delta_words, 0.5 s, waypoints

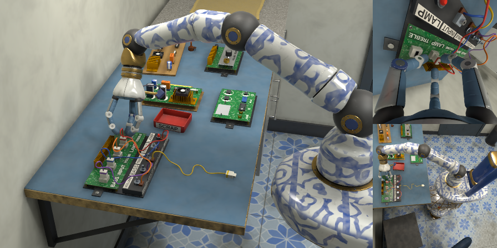R -169 774 1100, -12 84 -52, -19 -54 -82, 30, tips 0 -24 147, 19 11 146, -19 11 146. Base. Camera 830, 0 56 83, 100 -1 0

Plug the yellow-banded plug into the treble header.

R right 2 up 21 away 6 tipaway 1 cw 2 tipright 2 close 1t500501500i500500500m500500500 B500500500
